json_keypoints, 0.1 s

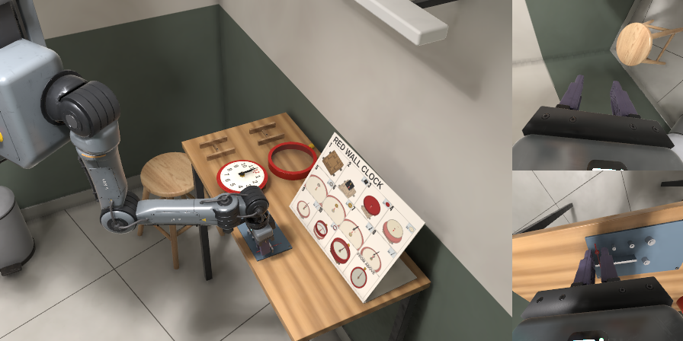R 292 -551 34, 10 -10 -99, 54 84 -3, 16. L 416 227 129, 82 2 -57, -57 20 -80, 50. Base. Camera -573 -1083 1279, 62 40 -68, 54 -84 0
{"right": {"points": [279.4, -539.3, 152.4, 282.0, -565.8, 34.0, 301.3, -535.7, 33.1]}, "left": {"points": [317.9, 224.5, 198.0, 396.3, 233.6, 101.0, 436.0, 219.9, 157.2]}, "base": [0.0, 0.0, 0.000]}

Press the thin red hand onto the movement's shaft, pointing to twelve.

{"right": {"points": [279.4, -539.0, 152.5, 286.1, -558.8, 33.9, 296.9, -542.0, 33.4]}, "base": [0.0, 0.1, 0.000]}
